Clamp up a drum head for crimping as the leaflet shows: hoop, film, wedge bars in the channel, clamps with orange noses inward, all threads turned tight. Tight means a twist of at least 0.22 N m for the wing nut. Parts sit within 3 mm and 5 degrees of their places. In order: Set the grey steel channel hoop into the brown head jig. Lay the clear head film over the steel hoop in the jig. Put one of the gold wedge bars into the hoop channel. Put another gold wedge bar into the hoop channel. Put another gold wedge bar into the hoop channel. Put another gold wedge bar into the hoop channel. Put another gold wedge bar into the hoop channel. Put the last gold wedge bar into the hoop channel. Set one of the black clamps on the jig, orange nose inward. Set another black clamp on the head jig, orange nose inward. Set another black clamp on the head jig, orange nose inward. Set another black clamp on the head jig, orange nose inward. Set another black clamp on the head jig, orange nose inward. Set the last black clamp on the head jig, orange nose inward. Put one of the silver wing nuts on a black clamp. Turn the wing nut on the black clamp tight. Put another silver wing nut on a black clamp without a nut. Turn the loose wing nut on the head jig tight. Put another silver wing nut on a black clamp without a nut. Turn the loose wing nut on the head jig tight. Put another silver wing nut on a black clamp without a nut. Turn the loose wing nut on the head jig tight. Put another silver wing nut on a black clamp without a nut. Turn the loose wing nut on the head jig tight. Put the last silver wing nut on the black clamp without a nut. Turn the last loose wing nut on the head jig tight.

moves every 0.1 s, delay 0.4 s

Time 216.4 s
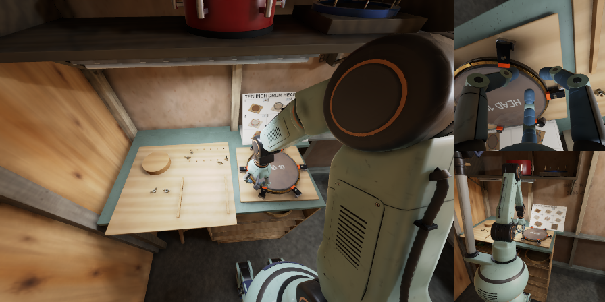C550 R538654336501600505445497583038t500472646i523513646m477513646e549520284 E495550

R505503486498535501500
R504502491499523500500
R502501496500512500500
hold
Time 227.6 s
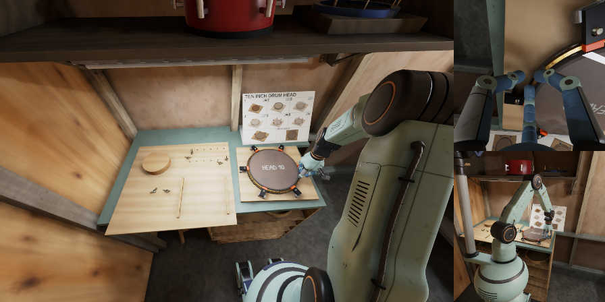C550 R600664352500600501405499530017t500483646i514509646m485509646e577535301 E495550

R500486500
hold
hold
hold
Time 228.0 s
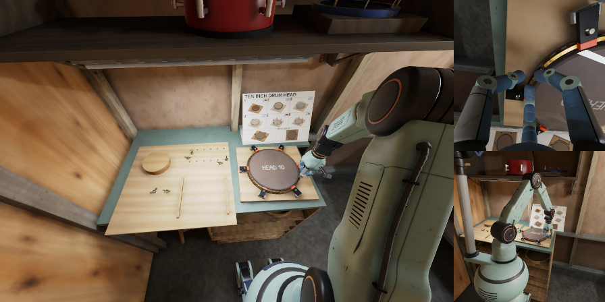C550 R600659352500600501405499530018t500483646i515509646m485509647e576532298 E495550

R500506502500499500500
R501512504500497500500
R501513503
R500512501
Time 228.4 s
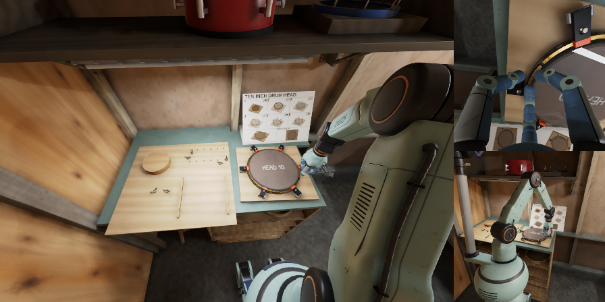C550 R600658352500600500405499530018t500483646i515509646m485509647e576531297 E495550

R500509500
R500506500
hold
hold
